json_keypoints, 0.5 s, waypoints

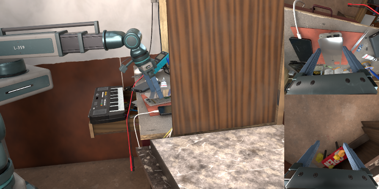R 793 -169 31, 0 0 -100, 0 100 0, 80. L 519 534 44, 16 28 -95, -88 48 -1, 74. Camera 1184 -248 413, -65 68 -34, 74 67 -8
{"right": {"points": [793.2, -169.3, 150.7, 793.0, -219.4, 30.7, 793.0, -119.4, 30.7]}, "left": {"points": [500.0, 500.2, 157.2, 478.1, 556.6, 43.3, 560.9, 511.1, 44.0]}}

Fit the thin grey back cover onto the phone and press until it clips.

{"right": {"points": [793.6, -169.5, 143.7, 793.3, -219.5, 23.7, 793.3, -119.5, 23.7]}, "left": {"points": [500.6, 499.9, 150.2, 479.7, 555.9, 36.6, 559.6, 511.5, 36.7]}}
